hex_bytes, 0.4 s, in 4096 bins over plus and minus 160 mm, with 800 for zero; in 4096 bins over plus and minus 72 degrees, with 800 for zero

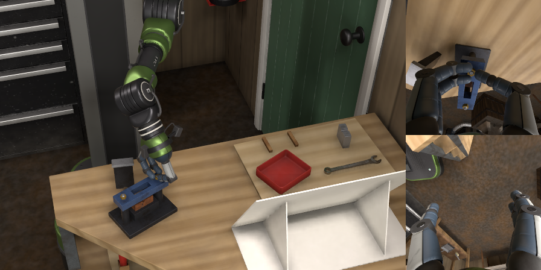R -561 1101 1056, 0 100 0, -8 0 -100, 126, tips 0 -75 146, 12 74 147, -12 74 147. L -110 1184 1136, 0 100 1, 67 0 -74, 4, tips 0 10 129, 12 -10 130, -12 -10 131. Base. Camera 1285, 0 67 74, 100 0 0

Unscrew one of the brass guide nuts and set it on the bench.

7FC7FC7FE8008008000008008008008008008008008008007F77FC8278047F87FFFFF8007CE7C980081C7E38008217DE800800800
